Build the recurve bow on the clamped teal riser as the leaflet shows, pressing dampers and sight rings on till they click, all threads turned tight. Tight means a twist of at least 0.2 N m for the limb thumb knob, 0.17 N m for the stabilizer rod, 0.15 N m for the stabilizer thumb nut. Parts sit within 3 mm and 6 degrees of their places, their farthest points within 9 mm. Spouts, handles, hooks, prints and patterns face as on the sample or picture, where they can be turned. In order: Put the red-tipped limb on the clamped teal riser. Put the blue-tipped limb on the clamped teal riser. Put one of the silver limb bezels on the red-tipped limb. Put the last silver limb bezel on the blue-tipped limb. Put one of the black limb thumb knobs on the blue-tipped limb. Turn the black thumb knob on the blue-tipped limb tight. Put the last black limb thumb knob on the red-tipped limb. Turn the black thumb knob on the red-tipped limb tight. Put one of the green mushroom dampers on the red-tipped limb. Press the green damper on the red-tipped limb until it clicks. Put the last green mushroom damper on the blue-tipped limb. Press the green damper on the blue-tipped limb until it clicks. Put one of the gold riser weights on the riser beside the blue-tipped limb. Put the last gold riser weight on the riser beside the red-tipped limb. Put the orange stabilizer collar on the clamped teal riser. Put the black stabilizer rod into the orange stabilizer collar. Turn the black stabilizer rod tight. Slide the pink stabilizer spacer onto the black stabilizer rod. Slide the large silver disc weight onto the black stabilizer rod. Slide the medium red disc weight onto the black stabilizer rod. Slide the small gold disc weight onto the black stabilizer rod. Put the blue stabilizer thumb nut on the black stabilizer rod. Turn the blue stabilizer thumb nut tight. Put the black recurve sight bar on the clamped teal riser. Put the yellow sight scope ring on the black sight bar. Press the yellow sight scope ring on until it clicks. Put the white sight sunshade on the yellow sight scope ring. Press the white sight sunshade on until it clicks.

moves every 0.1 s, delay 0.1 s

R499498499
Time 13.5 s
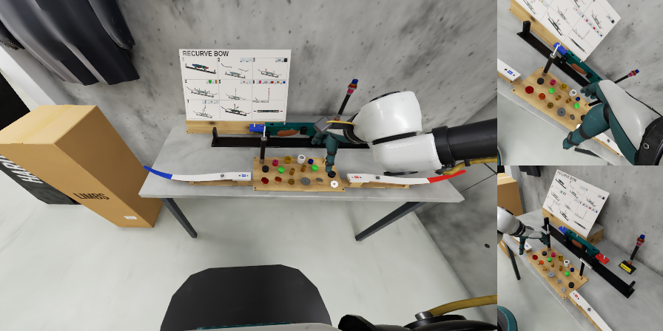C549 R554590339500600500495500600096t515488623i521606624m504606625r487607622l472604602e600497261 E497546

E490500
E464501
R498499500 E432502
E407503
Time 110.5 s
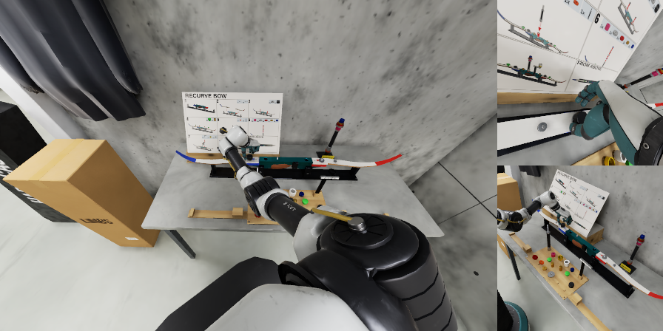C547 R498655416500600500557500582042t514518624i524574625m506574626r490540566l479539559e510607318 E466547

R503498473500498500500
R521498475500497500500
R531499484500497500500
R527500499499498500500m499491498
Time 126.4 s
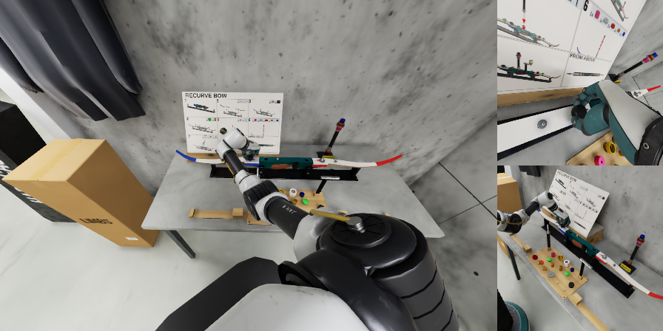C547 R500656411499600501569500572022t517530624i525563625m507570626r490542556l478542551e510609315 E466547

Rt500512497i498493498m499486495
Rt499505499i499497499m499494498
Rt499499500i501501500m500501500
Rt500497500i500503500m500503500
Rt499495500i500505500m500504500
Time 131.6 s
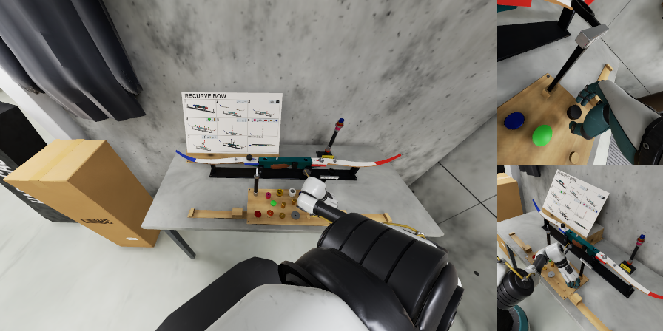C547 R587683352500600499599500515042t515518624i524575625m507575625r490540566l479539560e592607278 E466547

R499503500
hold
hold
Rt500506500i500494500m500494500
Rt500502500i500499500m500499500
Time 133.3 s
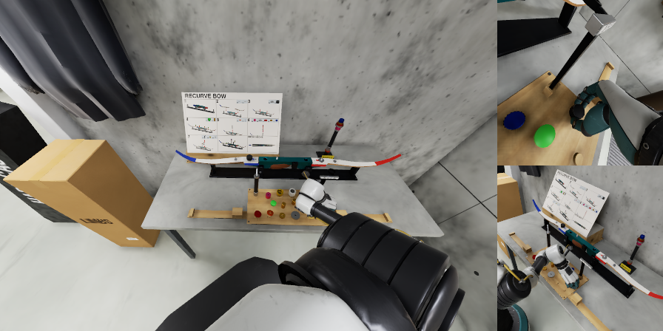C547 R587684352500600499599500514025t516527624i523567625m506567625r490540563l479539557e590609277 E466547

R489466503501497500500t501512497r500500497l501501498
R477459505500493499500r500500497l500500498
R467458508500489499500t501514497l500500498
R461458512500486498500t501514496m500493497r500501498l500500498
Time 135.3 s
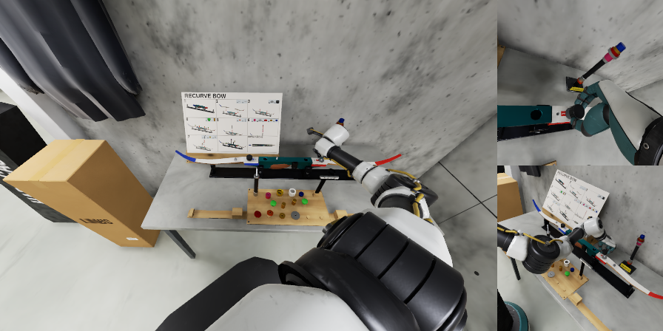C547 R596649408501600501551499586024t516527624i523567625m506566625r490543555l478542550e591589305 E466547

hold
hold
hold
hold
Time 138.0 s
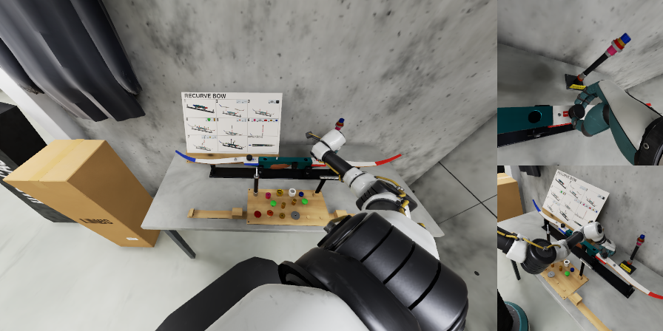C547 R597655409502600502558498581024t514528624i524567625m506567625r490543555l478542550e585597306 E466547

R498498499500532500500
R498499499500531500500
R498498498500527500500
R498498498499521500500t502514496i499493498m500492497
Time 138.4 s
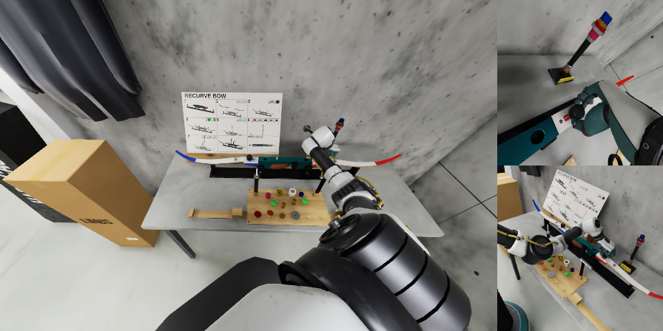C547 R597655409502600501586498551024t514528624i524566625m506566625r490543555l478542550e572602313 E466547

R498498498499512500500t501505499i500497499m500497499
Rt500499500i500501500m500501500
Rt500496500i500503500m500503500
Rt500495500i500504500m500504500
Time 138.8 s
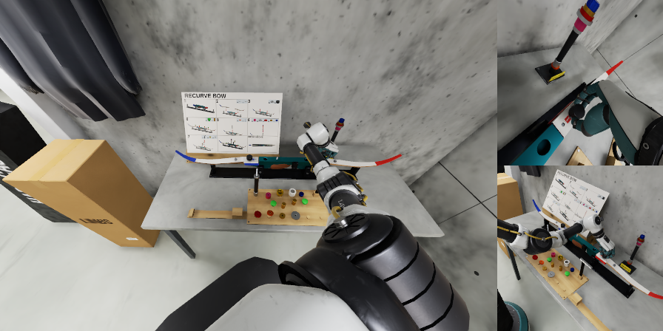C547 R597655409502600500594498533027t514527624i524569625m506569626r490543555l478542550e564602318 E466547

Rt501493501i499506500m500506500r500498504l500498504
Rr500499503l500499503
R500498499i500502500r500498506l501498505
Rt500499500l501499503
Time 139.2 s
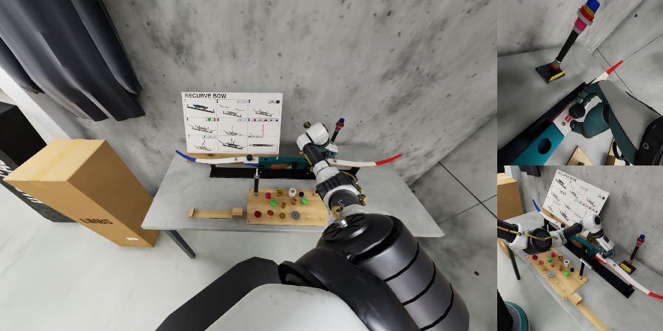C547 R597655409502600500594498533040t515520625i523575626m506575626r490542559l478540554e564602319 E466547

Rm500499500
R501498497r500500502l500500502
R509497490500500501500r500500502
R516497486r500500502l500500502
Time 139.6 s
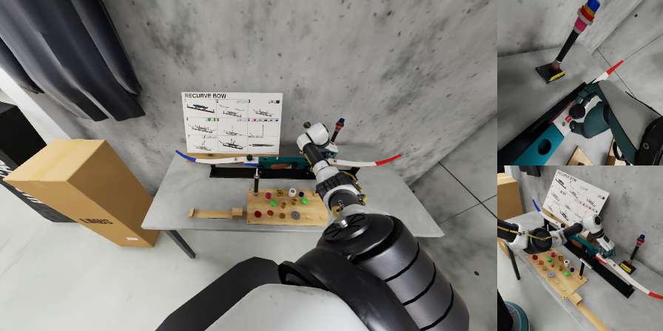C547 R597655409502600500594498533040t515520625i524575626m506574626r490540563l478539557e564602319 E466547

R512497498500499501500r500500502
R502498516500498501500r500500502l501500502
R489498524500498501500
R477497522500497500500t506504500
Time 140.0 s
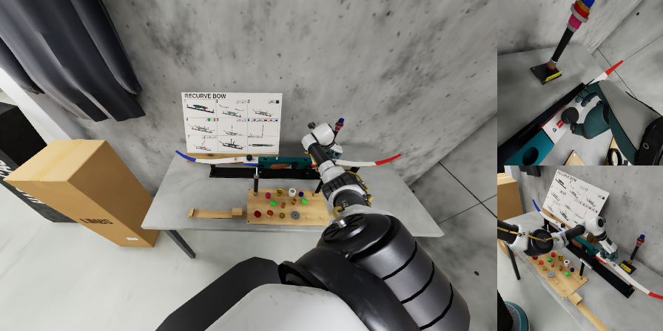C547 R601655409500600499594500534044t510516624i524575626m506574626r490540565l478539559e565600320 E466547

R475498510501497499500t508508500
R481499491t503503500
R490498477500498500500t500501500
R503497470500498500500t499499500
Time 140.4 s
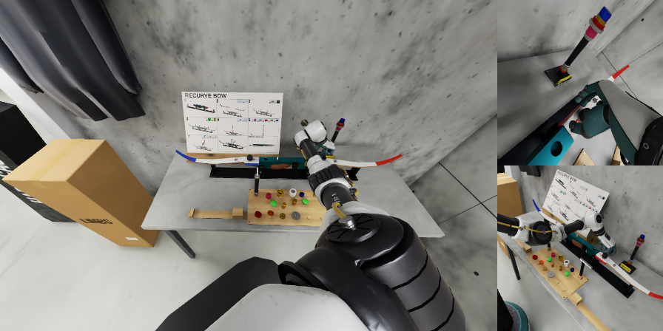C547 R593655412500600500592500538041t516520625i524575626m506576626r490540566l479539560e563602318 E466547

R515498468500498500500
R520498479499498501500m499490498
R521498496499498501500i498494499m500497499
R512497517500498500500
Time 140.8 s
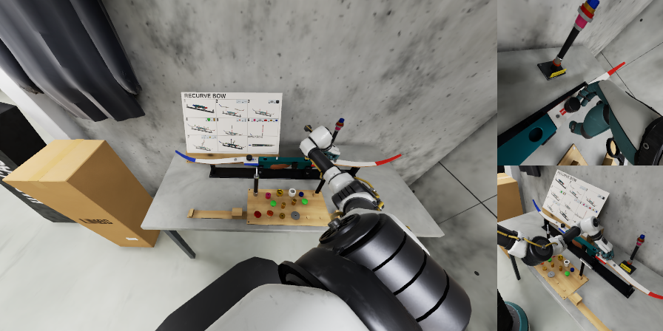C547 R597655404500600500591500541041t515519625i524576626m506574626r490540566l479539560e574602311 E466547

R500499529500498500500m500501500
R484500527500497500500i500501500
R474499518500497499500t505505500
R477499500500497499500t505507500
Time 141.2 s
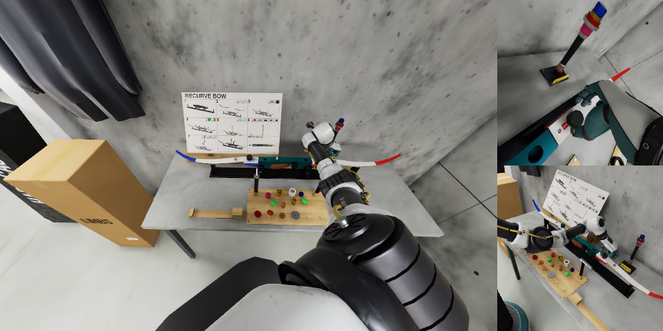C547 R599655413499600499590501544045t511514625i523574625m506574625r490540566l479539560e564600321 E466547

R485497482t501502500
R500497470501498500500
R514497467501497500500
R521499477499497501500m499491499
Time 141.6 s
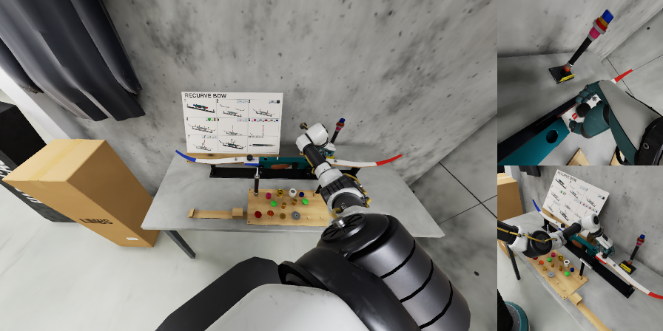C547 R594655409501600500588499548043t515520625i524575625m507582627r490540566l479539560e569603314 E466547

R522499493499498501500i499494500m500495499
R514497514500498500500t500499500m500499500
R501497528500498500500i500499500m500501500
R484499527500497500500
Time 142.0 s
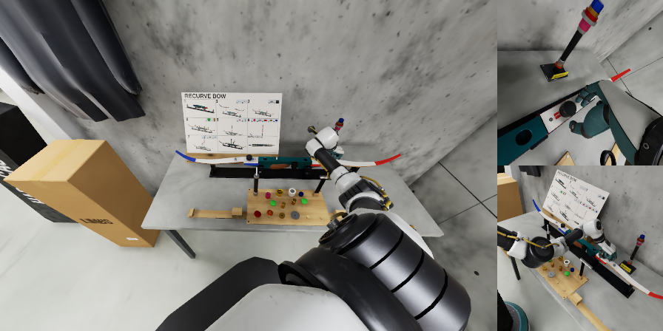C547 R601655407500600500586500551039t515520625i524574625m506573625r490540566l479539560e576601312 E466547

R472499519500497499500t504503500
R475499501500497499500t506507500
R484498482t501503500
R502497470501498500500t500501500
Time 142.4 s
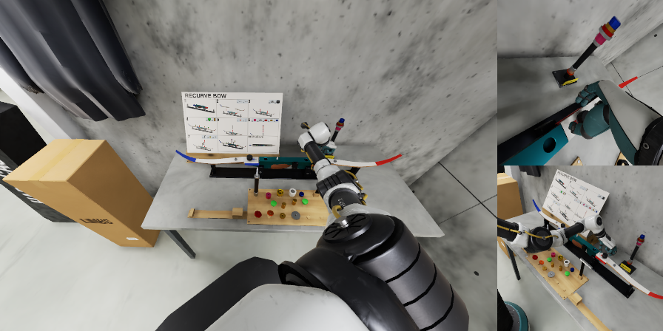C547 R593655412500600499584500555040t516519625i524574625m506574625r490540566l479539560e568603315 E466547

R516497468501497500500
R524499478499497500500m498492498
R523499495499498500500m499494499
R513497514500498500500i499496500m500499500
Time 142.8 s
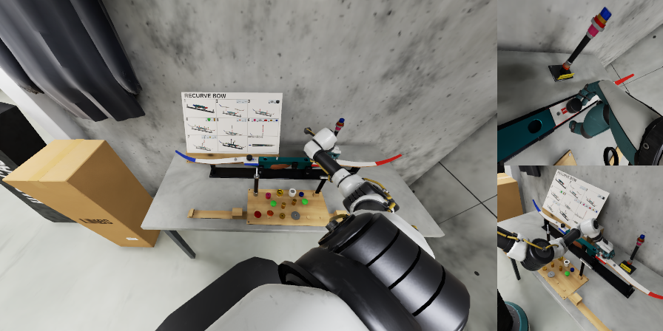C547 R598655404501600500582499558041t515520625i524577625m506575625r490540566l479539560e581600307 E466547

R498498527500498500500i500499500
R482499526500497500500
R470499517500497500500i500501500
R475499499500497500500t507507500
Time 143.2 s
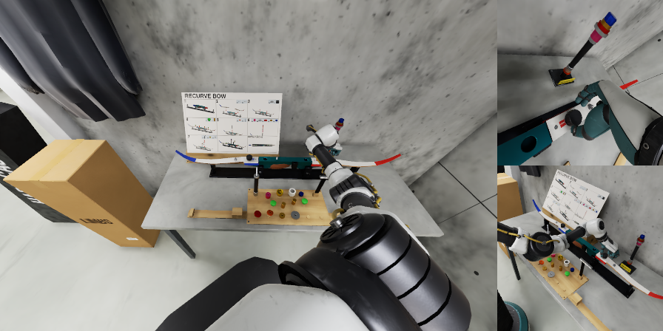C547 R599655412500600499580500560045t509514624i524574625m506574625r490540566l479539560e571601316 E466547

R486498481500498500500t502502500
R504497471501498499500
R519498470501497500500t499500500
R525499480m499492499
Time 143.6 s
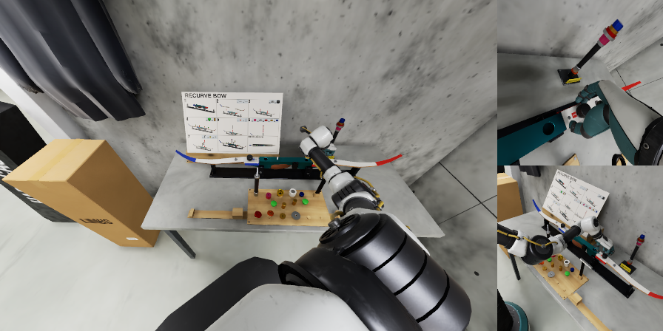C547 R594655407501600501577499564044t516520625i524577626m507581627r490540566l479539560e582600307 E466547

R523498497499498501500i499495500m499494499
R511497516499497500500m500499500
R495498528500497500500
R479500524500497500500m500501500
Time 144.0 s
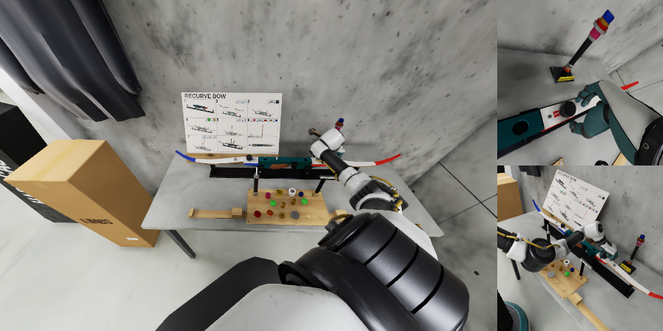C547 R601655409500600500575500567040t514519625i524574626m506573625r490540566l479539560e576599313 E466547

R469499514t504502500
R475499497500498499500t507507500
R488498480500498499500t502502500
R507497471501497499500
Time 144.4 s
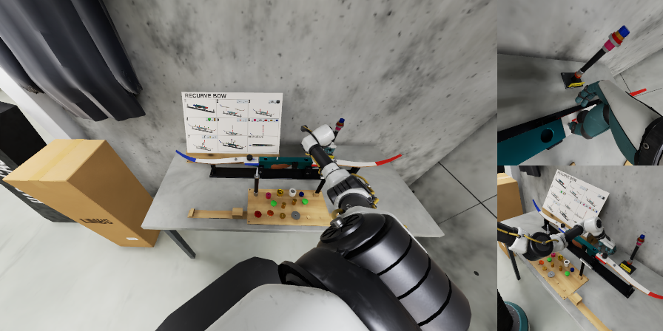C547 R593655413500600499573501569041t515519624i524574626m506574625r490540566l479539560e572602313 E466547

R521497472500497500500
R522499478499498501500m499492499
Ri498495499m500494499
R501498495i498494499m500499500
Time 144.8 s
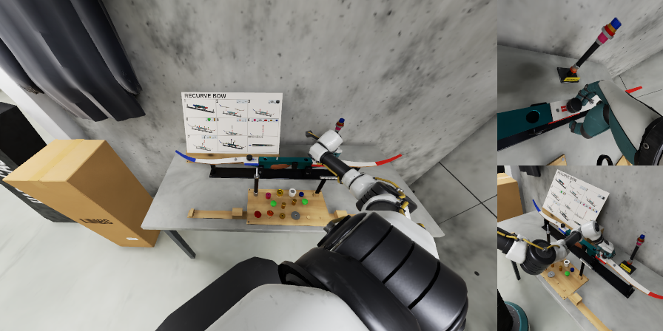C547 R598655404501600500570500572043t515519625i525579626m506575626r490540566l479539560e587596304 E466547

Ri499496499
Ri500495499m500501500
R501498501
R507497508500499500500
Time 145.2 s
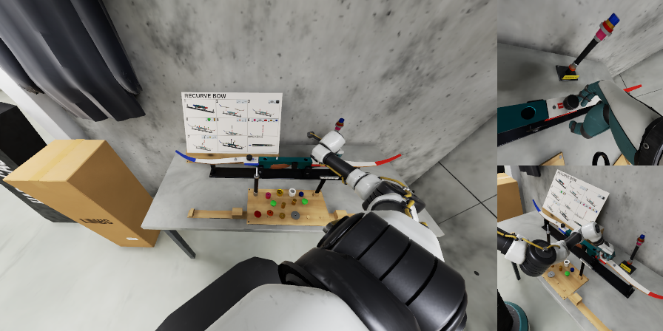C547 R599655403500600500570500572041t515519625i523576625m506574625r490540566l479539560e589595304 E466547

R510497516500498500500i500496500
R500498523500497500500i500500501
R485499524501497499500i500502501
R473499516501497499500
